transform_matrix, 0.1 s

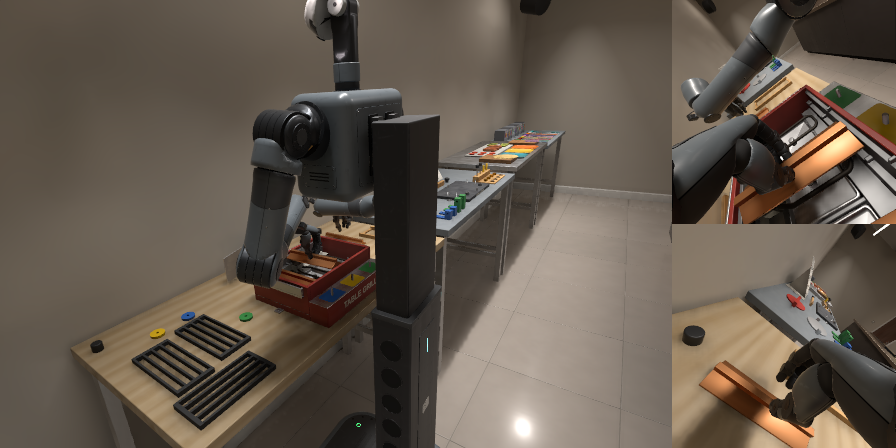R 434 -500 74, 0 -9 -100, -3 -100 9, 25, tips 17 26 124, 25 68 125, 6 68 124, -13 40 66. L 289 -98 129, -3 -4 -100, 2 100 -4, 7, tips 17 -37 124, 25 -60 125, 6 -61 124, -14 -43 56. Base. Camera -480 817 656, 55 -76 -33, -82 -57 -6
right matrix: 1.000 -0.027 -0.005 0.434 -0.027 -0.996 -0.087 -0.500 -0.003 0.087 -0.996 0.074; gripper: 0.025; thumb: 0.017 0.026 0.124; index: 0.025 0.068 0.125; middle: 0.006 0.068 0.124; ring: -0.013 0.040 0.066
left matrix: -0.999 0.017 -0.032 0.289 0.018 0.999 -0.043 -0.098 0.031 -0.044 -0.999 0.129; gripper: 0.007; thumb: 0.017 -0.037 0.124; index: 0.025 -0.060 0.125; middle: 0.006 -0.061 0.124; ring: -0.014 -0.043 0.056
base: 0.000 0.000 0.000

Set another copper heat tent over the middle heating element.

right matrix: 1.000 -0.027 -0.006 0.435 -0.027 -0.996 -0.087 -0.500 -0.003 0.087 -0.996 0.074; index: 0.026 0.068 0.125
left matrix: -1.000 0.016 -0.001 0.287 0.016 0.997 0.075 -0.097 0.002 0.075 -0.997 0.120; gripper: 0.000; thumb: 0.019 -0.058 0.115; index: 0.024 -0.049 0.120; middle: 0.006 -0.052 0.120; ring: -0.013 -0.043 0.056
